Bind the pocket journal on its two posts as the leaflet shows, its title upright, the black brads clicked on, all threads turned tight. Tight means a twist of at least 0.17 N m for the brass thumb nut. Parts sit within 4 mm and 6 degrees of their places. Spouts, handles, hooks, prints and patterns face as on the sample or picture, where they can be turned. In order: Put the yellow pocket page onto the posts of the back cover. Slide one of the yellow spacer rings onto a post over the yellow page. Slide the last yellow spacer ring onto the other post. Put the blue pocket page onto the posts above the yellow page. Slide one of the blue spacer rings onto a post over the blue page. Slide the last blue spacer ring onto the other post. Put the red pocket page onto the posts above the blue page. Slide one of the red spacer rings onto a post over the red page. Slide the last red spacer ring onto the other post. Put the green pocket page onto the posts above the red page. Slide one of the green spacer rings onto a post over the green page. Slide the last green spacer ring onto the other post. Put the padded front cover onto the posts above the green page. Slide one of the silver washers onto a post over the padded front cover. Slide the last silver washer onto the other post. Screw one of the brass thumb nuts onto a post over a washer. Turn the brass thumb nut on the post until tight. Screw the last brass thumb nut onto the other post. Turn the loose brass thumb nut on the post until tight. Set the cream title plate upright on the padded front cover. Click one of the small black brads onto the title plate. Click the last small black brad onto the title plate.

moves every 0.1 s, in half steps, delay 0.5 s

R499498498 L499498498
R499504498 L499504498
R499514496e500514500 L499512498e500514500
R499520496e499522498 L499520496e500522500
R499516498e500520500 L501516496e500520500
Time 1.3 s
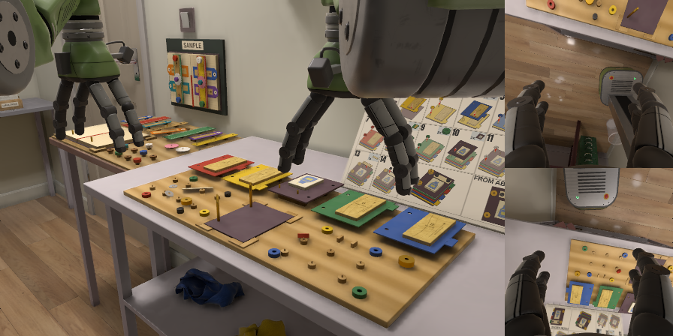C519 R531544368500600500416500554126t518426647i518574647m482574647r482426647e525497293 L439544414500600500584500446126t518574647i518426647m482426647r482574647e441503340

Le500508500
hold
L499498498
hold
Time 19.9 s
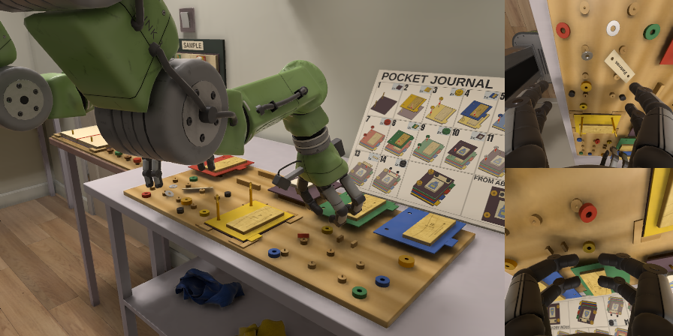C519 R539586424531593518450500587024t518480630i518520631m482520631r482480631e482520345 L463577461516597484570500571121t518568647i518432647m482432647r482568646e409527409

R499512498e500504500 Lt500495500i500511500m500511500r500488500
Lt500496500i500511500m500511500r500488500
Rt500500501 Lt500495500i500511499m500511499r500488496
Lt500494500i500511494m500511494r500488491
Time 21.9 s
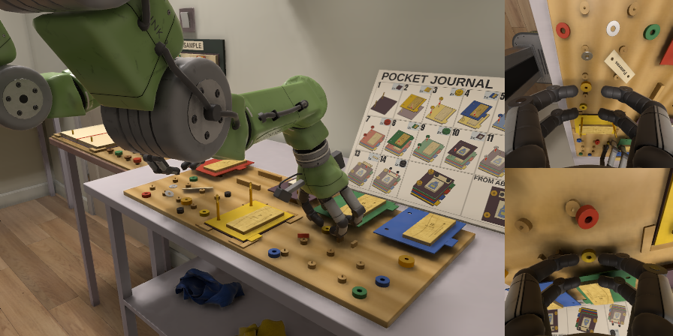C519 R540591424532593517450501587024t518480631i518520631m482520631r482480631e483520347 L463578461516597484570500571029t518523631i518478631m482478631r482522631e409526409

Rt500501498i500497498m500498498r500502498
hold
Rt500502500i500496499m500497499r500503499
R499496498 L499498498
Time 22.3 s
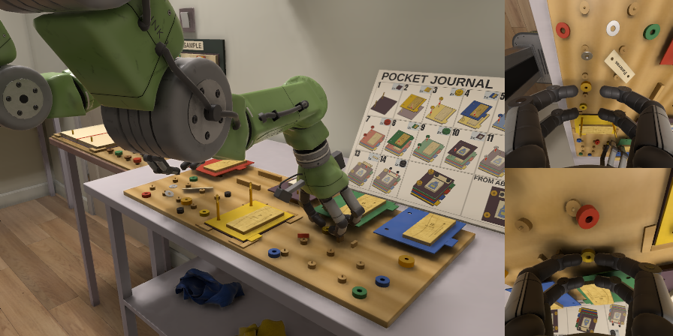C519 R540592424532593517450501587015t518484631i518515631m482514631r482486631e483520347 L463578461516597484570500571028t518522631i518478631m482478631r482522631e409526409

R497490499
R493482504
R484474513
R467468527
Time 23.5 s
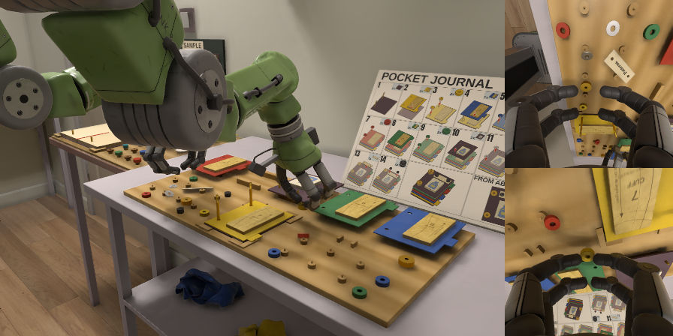C519 R527582434532593518450501587014t518484631i518514631m482510629r482490629e482519350 L463577461516597484570500571028t518522631i518478631m482478631r482522631e409526409

R468488524
R483492511
hold
hold
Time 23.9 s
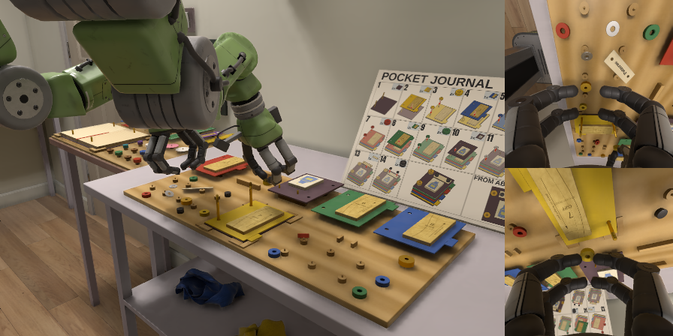C519 R512575448532593517450501587014t518484631i518514631m482510629r482490629e481516359 L463578461516597484570500571028t518522631i518478631m482478631r482522631e409526409

hold
hold
hold
R501500497
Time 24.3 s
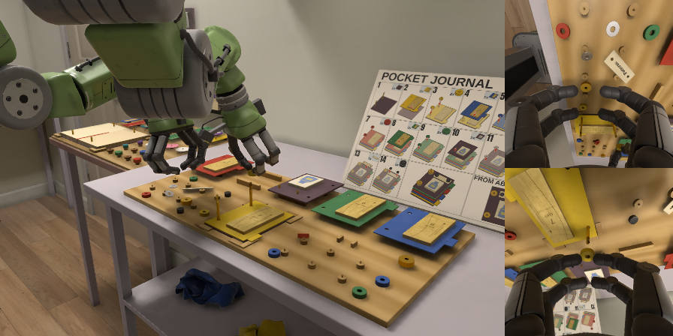C519 R506573453532593517451501587014t518484631i518514631m482510629r482490629e480515365 L463578461516597484570500571028t518522631i518478631m482478631r482522631e409526409

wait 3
R494508494
R492516493501500502500
R493516495
R496510497
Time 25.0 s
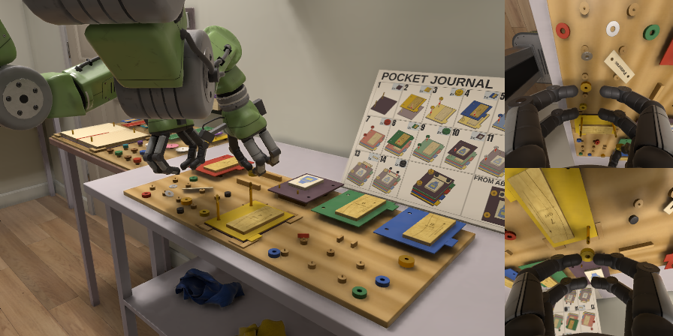C519 R506573453531593518450500587014t518484631i518514631m482510629r482490629e480515365 L463578461516597484570500571028t518522631i518478631m482478631r482522631e409526409

R498510496
R499510498
R499508498
R501508497t500503498i500498499
R501518497
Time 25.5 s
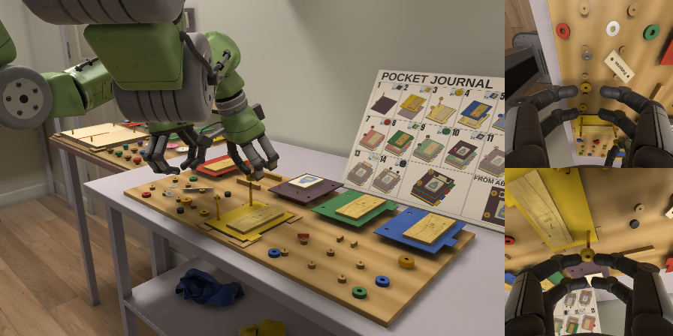C519 R505575452531593518450500587014t518484631i518514631m482510629r482490629e479515364 L463578461516597484570500571028t518522631i518478631m482478631r482522631e409526409

R499530498
R499540498
R499546498
R501538497
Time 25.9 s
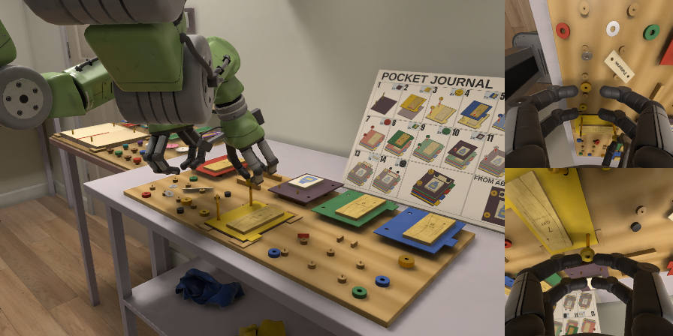C519 R505578452531594518450500587014t518484631i518514631m482510629r482490629e479516364 L463578461516597484570500571028t518522631i518478631m482478631r482522631e409526409

R499524498
R498512496
hold
hold
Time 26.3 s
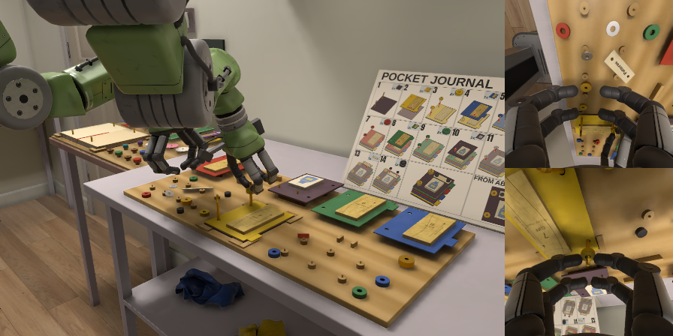C519 R505584452531593518450500587014t518484630i518514631m482510629r482490629e479517364 L463578461516597484570500571028t518522631i518478631m482478631r482522631e409526409

Rt500501499
Rt500501500i500499500
R501496497t500499500i500501500m500501500r500499500
R501492497t500498500i500502500m500502500r500498500
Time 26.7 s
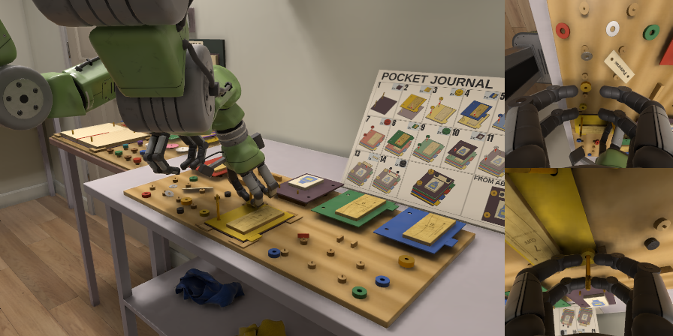C519 R505590452531594518450500587014t518484630i518514631m482510629r482490629e479518365 L463578461516597484570500571028t518522631i518478631m482478631r482522631e409526409

R501478497t500497500i500503500m500503500r500497500 L503500494
R501462497t500493500i500507500m500510501r500490501 L509502486
R506442494500504500500t500489501i500512499m500515501r500485501 L514506479
R518430491499506503500t500486502i500515501m500518502r500482502 L517510473
R533432482497512504500t500487507i500517508m500519509r500481509 L523512467
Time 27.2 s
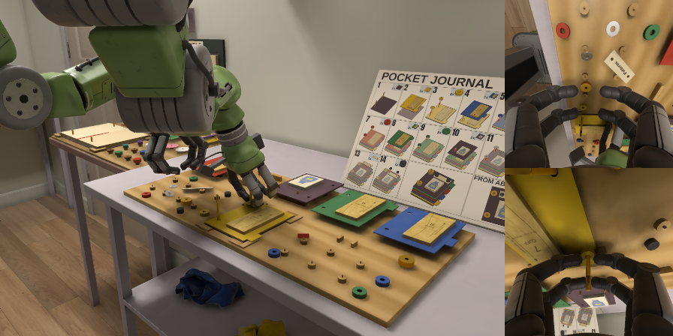C519 R505590452531593518450500587014t518484630i518514631m482510629r482490629e479518365 L463578461516597484570500571028t518522631i518478631m482478631r482522631e409526409

R551442473497518506500t500484514i500516515m500519516r500481516 L529514462
R575456462496526509500t500483513i500518513m500519514r500481514e523480501 L533516455
R594470454495532512500t500483507i500517507m500517507r500483507e530476505 L535518452e493506495
R604486449494536514500t500483502i500517502m500516502r500484502e536482508 L535516454
